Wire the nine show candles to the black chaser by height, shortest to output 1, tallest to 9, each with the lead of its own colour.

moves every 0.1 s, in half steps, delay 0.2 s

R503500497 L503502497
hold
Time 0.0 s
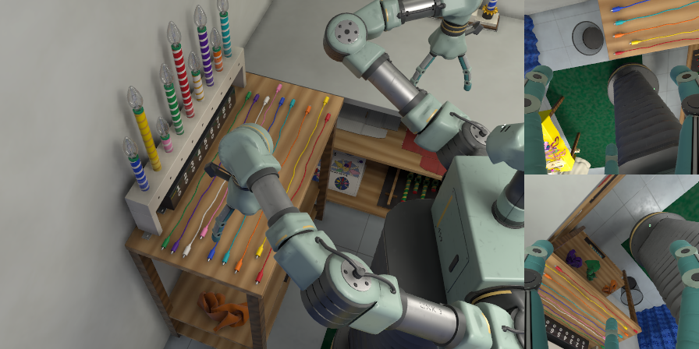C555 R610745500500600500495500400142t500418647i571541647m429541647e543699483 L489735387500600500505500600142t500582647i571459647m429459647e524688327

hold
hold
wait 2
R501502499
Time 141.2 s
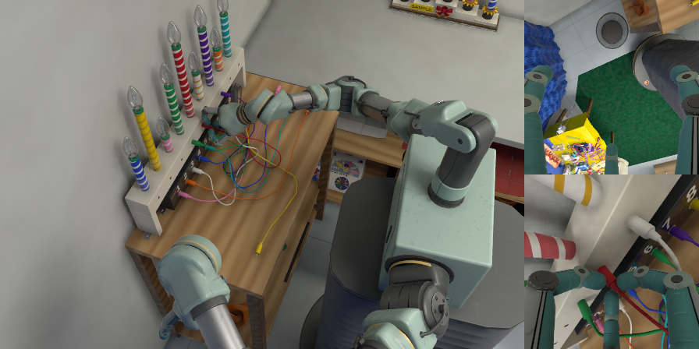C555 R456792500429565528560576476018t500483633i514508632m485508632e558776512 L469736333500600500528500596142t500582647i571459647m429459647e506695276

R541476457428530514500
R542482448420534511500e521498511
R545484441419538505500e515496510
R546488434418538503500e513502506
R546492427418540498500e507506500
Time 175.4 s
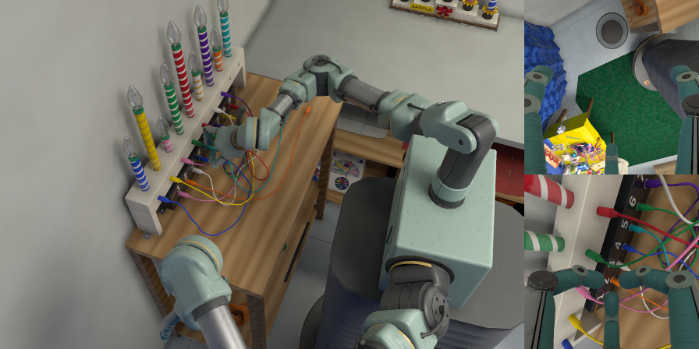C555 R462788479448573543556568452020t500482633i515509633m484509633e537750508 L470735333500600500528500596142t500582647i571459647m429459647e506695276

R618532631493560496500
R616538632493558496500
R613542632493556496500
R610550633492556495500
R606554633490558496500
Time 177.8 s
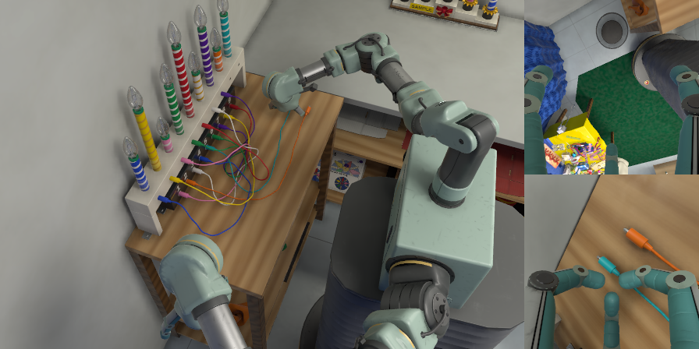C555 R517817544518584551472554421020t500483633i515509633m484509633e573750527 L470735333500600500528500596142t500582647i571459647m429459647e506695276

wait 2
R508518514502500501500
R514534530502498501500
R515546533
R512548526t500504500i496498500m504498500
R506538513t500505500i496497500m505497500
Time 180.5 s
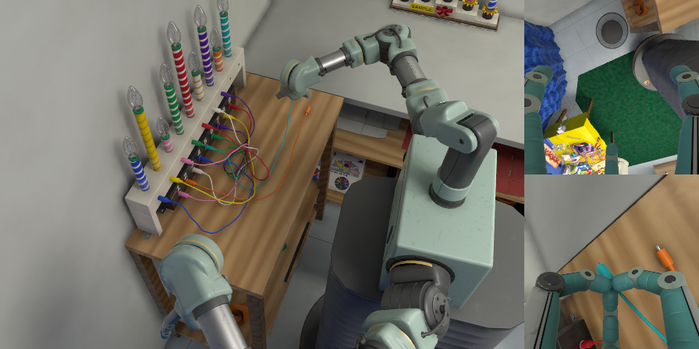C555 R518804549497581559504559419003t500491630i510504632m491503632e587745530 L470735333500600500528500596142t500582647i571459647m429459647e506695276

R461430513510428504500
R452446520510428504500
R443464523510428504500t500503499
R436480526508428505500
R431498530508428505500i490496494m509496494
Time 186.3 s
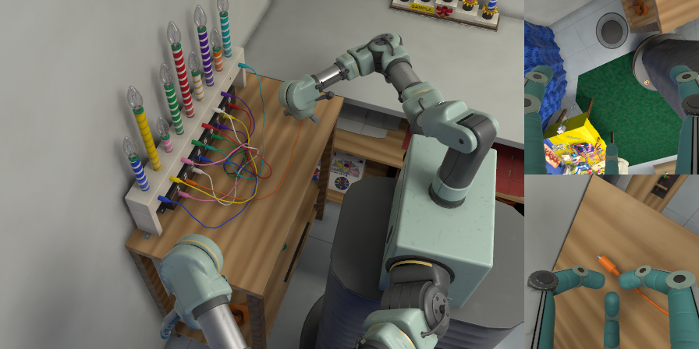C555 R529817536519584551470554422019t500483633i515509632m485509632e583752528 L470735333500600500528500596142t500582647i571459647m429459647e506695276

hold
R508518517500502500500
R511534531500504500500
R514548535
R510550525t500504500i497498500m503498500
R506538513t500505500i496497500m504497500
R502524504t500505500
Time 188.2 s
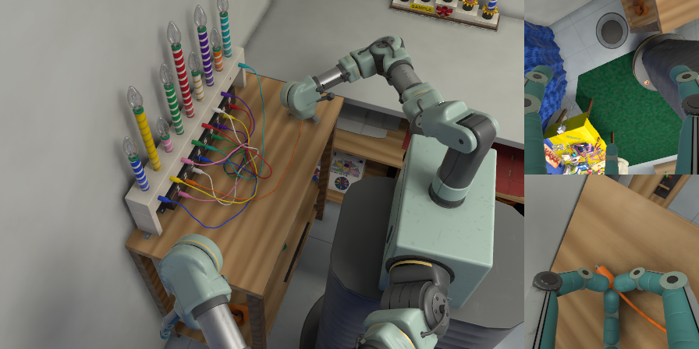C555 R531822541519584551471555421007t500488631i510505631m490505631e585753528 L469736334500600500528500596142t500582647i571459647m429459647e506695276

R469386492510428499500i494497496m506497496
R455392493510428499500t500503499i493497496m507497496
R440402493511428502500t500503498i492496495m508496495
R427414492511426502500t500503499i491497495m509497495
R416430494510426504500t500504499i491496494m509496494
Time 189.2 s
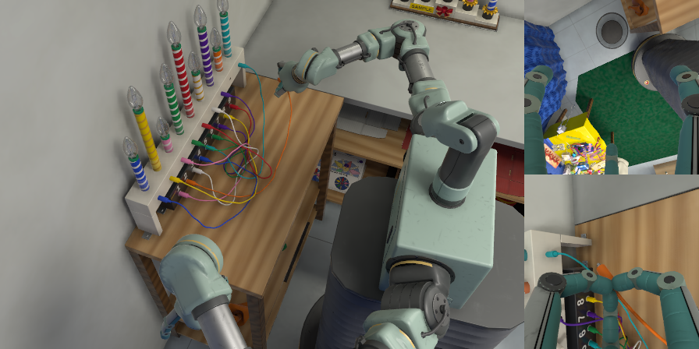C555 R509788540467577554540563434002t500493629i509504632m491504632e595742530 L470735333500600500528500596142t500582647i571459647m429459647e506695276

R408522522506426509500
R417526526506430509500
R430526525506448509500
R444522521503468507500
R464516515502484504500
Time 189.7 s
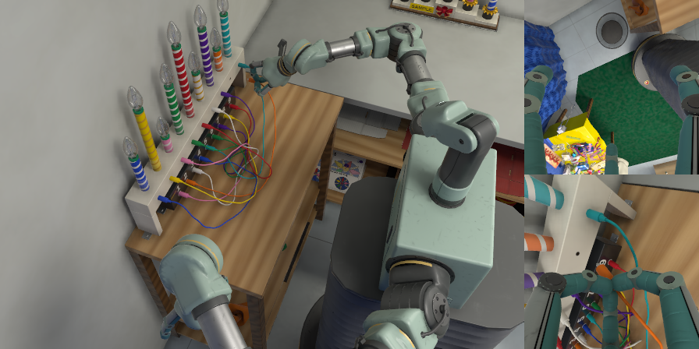C555 R489790542442574534563567462002t500493629i509503632m491503632e593745530 L470735333500600500528500596142t500582647i571459647m429459647e506695276

hold
hold
hold
hold
hold
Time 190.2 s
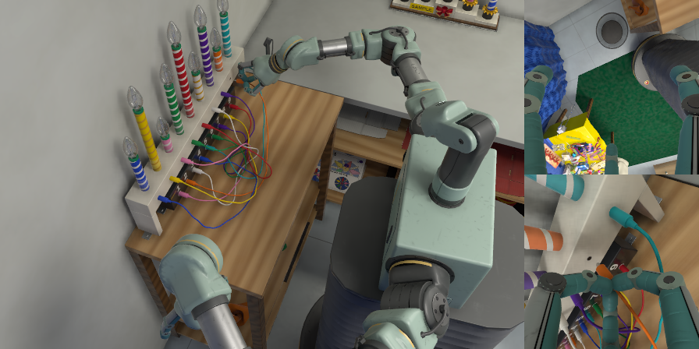C555 R481792545435572526566570473002t500493629i509503632m491503632e589747530 L470735333500600500528500596142t500582647i571459647m429459647e506695276

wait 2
R493502500504498512500
R485502502509496520500e507504500
R479504503509496520500
R479502503
R477500507
R476500508
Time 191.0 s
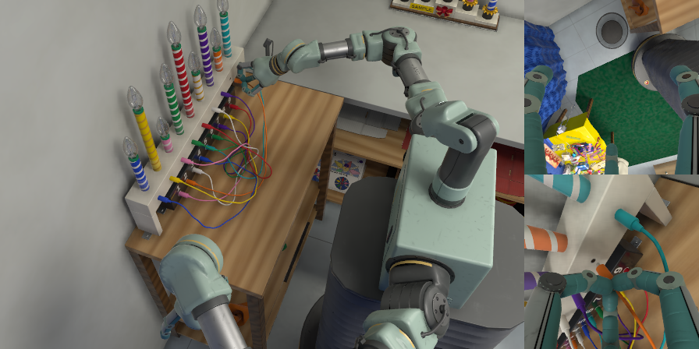C555 R479793546430566528562575476002t500493629i509503632m491503632e590748530 L470735333500600500528500596142t500582647i571459647m429459647e506695276

R473498509
R471498508
R474500507
R482502505499500502500
hold
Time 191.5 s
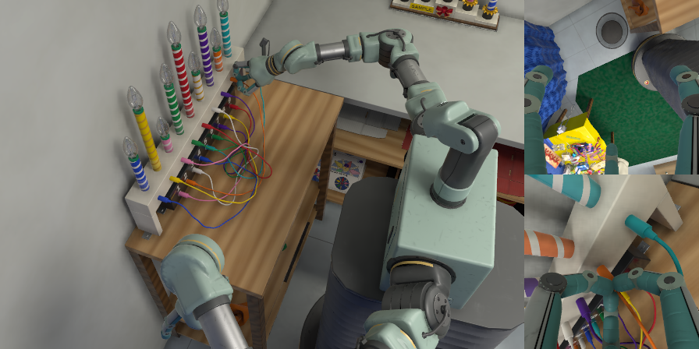C555 R475792547429564528560577477002t500493629i509505632m491504632e587749529 L470735333500600500528500596142t500582647i571459647m429459647e506695276

hold
hold
R494500501t500502500i489493493
R504500498t500499502i493495496m507496496
R507500497500500500500t500493503i500500499m500500499
R510498495t500489505i505503501m495503501
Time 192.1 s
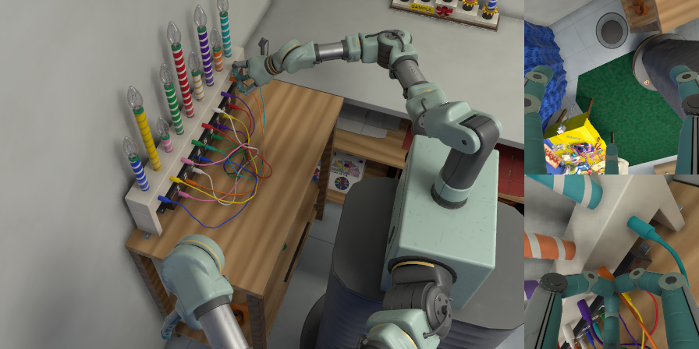C555 R475792547429564528560577477002t500494628i509506631m491505631e586749529 L470735333500600500528500596142t500582647i571459647m429459647e506695276

R520486491t500488504i506504501m493504501
R534472484t500491504i506503502
R557454477t500489501i510506501m490506501
R574438469t500485501i515508502m485509502
R589432464t500484506i520512511m480512511
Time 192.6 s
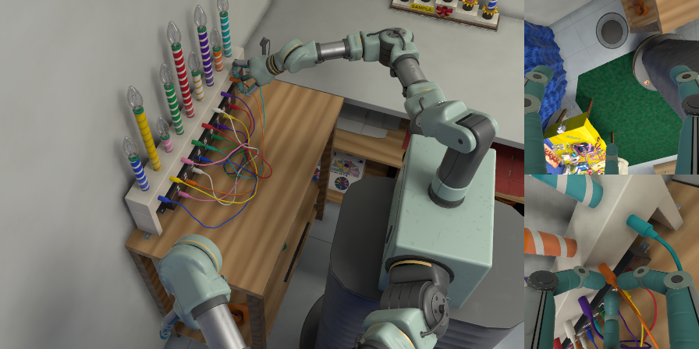C555 R477791546429564528560577477018t500483633i514508632m485508632e589747530 L469736333500600500528500596142t500582647i571459647m429459647e506695276

R594430460t500483511i517510512m483510512
R599434459t500489510
R600438457m496502504
R604442455500500500500
R606444456
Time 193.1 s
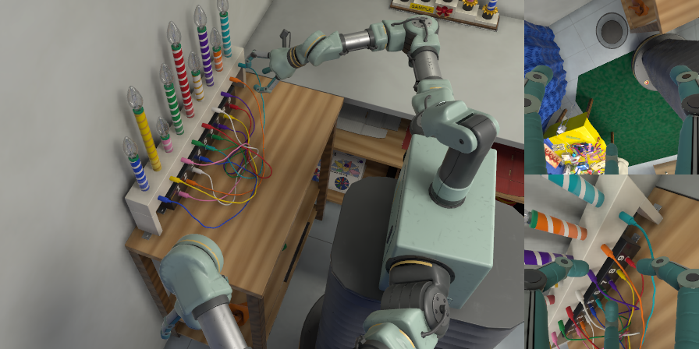C555 R493778540428564528560577477067t500460643i537521644m463521644e605738530 L470735333500600500528500596142t500582647i571459647m429459647e506695276

R604448455t500498500
R599452459
R582462464
R561474475
R537486483
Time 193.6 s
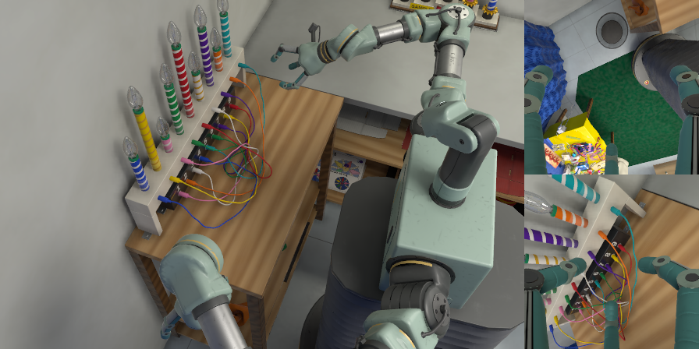C555 R512767532428564528559577477070t500458645i538522645m462522646e624727526 L470735333500600500528500596142t500582647i571459647m429459647e506695276

hold
hold
hold
hold
hold
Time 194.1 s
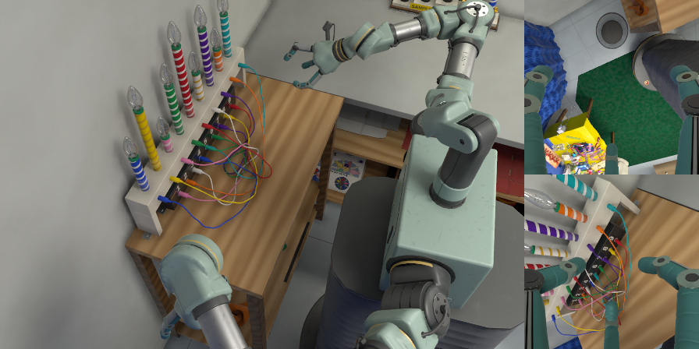C555 R520764528428564528560577477071t500457645i538522645m462522646e632723523 L470735333500600500528500596142t500582647i571459647m429459647e506695276

hold
hold
hold
hold
hold
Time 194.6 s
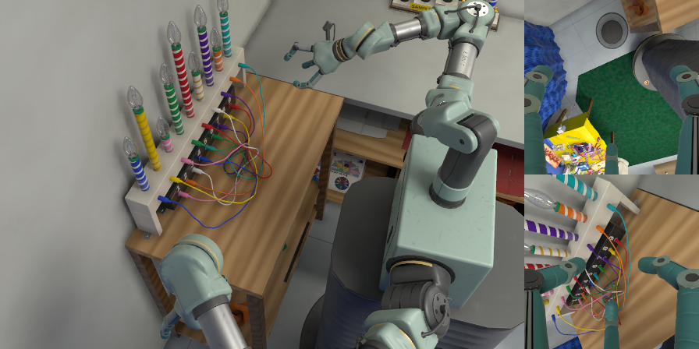C555 R520764528428564528560577477071t500457645i538522645m462522646e632723522 L470735333500600500528500596142t500582647i571459647m429459647e506695276

hold
hold
hold
hold
hold
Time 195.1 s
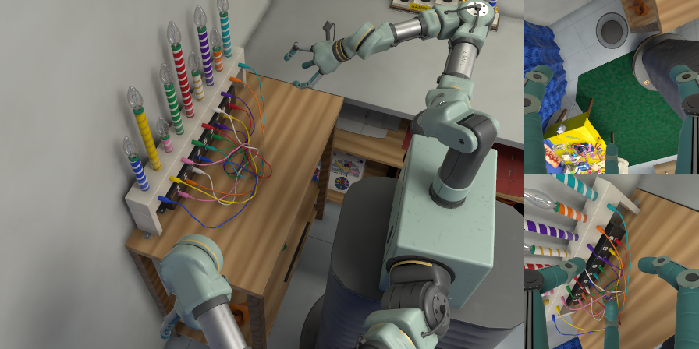C555 R520764528428564528560577477071t500457645i538522645m462522646e632723522 L470735333500600500528500596142t500582647i571459647m429459647e506695276

done
